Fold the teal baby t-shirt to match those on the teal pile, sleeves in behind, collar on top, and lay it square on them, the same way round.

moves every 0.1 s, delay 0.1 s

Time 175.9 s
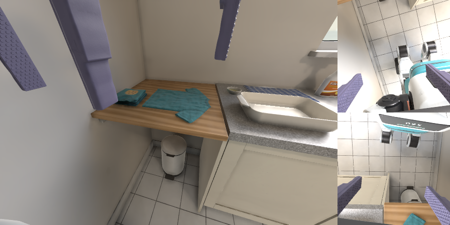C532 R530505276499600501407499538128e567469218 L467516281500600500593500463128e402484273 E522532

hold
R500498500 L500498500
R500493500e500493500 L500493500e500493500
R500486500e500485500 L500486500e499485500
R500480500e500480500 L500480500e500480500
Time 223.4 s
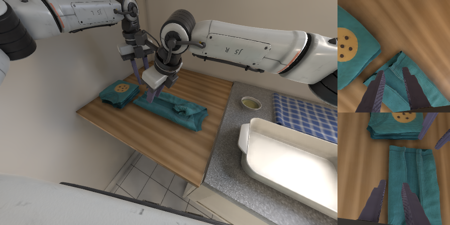C549 R482578337467589531561495579032e574524286 L470581370506600501590494544036e423513307 E512549

R480504512505503506500 L503505504501515499500
R481504512505504506500 L502504504501515499500
R481505511505504505500 L502505504501515499500
R482506511505503504500 L502506504501515499500
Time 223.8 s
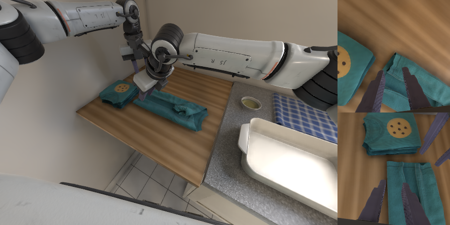C549 R472580342462583540566495575032e568527288 L471584372507600501598492518036e424516309 E512549

R483507511504503503500 L502506504501513498500
R485507511504503502500 L503506504500511498500
R486510509503503501500 L502509503500509499500
R487512508502503500500 L502511503500508499500
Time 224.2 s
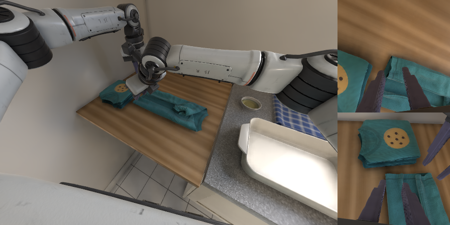C549 R466583347461580546569493572032e563529288 L472586373510600500599490502036e425519310 E512549

R487513508502503500500 L501511503500508499500
R488513508503503500500 L502511502500508499500
R490513507 L502511502500507499500
R492513506502502500500 L501511502500506500500
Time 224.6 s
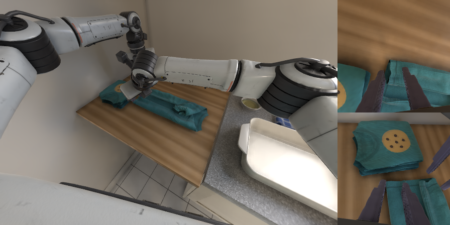C549 R460590350463579550572491568032e554533289 L473592375511599498599488489036e427523311 E512549

R493512505 L501509502500505500500
R493509504501501501500 L501508502500504499500
R495508504501501500500 L500507501500504499500
R496506502501501500500 L500505501500503500500
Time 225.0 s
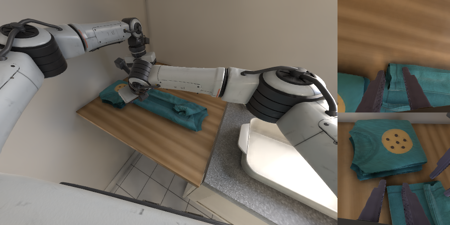C549 R457595352464578552574490567032e550536288 L473596375512599497597488481036e429525311 E512549

R498503501501501500500
hold
hold
hold
R500501500 L500502500
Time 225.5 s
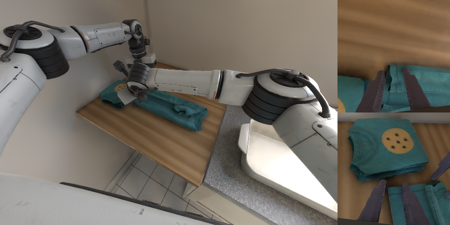C549 R457595353465577553575489566032e549536288 L473596376512599497597488480036e429526312 E512549

R501503500 L500504500
R502505500 L499506500
R502505500 L499506500
R502505500 L499506499e498499499
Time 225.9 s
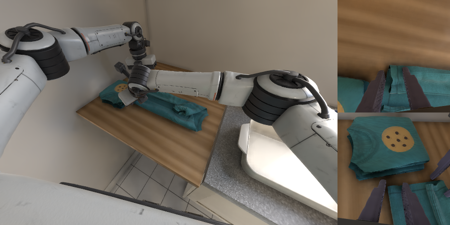C549 R457597353464577553574489566032e550537288 L473598375512599497597488480036e429527312 E512549

R502505500 L499506499
R502505500 L500505500
R502504500 L500505500
L500503500
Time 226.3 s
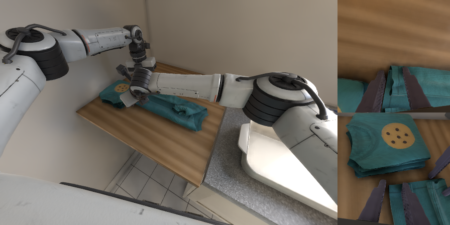C549 R458599353464577553574489566032e551538289 L473600375512599497597488481036e429527312 E512549

hold
hold
R502502501500500500497 L501502500500501500497
L502502499500501500496
R503502502 L504502499500500500508
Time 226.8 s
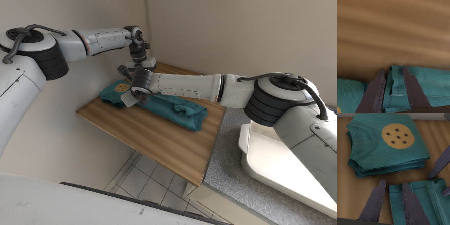C549 R458599353464576553574490566033e551538289 L473600375511599498597488480032e429527312 E512549

R504502503 L505502499500500499497
R504502503 L505501499
R504501503 L505501499
R503501503500501499497 L505501500
